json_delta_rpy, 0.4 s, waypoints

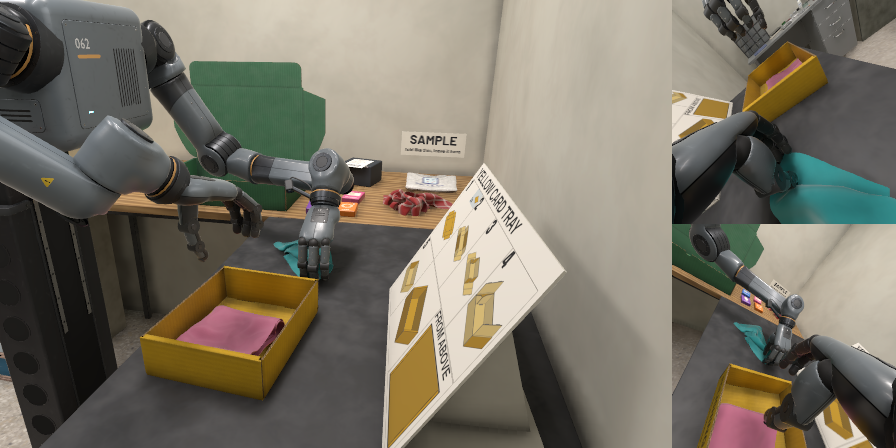R 400 -183 165, 12 20 -97, 49 84 24, 62, tips 17 8 124, 27 86 125, 6 86 125, -16 87 121. L 502 19 17, 1 -2 -100, 0 100 -2, 25, tips 16 -25 124, 25 -67 124, 6 -66 124, -14 -66 121. Base. Camera 680 -813 444, -14 92 -35, 99 16 1

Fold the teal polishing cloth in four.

{"right": {"position": {"x": 0.8, "y": -0.2, "z": -0.3}, "thumb": {"thumb_x": 0.1, "thumb_y": 0.5, "thumb_z": 0.0}, "index": {"index_x": 0.1, "index_y": -0.5, "index_z": 0.0}, "middle": {"middle_x": 0.0, "middle_y": -0.3, "middle_z": 0.0}, "ring": {"ring_x": -0.4, "ring_y": -0.2, "ring_z": 0.0}}, "left": {"position": {"x": -0.1, "y": 2.5, "z": -3.2}, "rotation": {"roll": -0.1, "pitch": 0.1, "yaw": 0.1}, "grip": 0.17, "thumb": {"thumb_x": 1.2, "thumb_y": -8.3, "thumb_z": -1.8}, "index": {"index_x": 0.0, "index_y": 3.4, "index_z": -0.5}, "middle": {"middle_x": 0.0, "middle_y": 1.3, "middle_z": 0.0}, "ring": {"ring_x": 0.2, "ring_y": 4.9, "ring_z": 0.0}}}
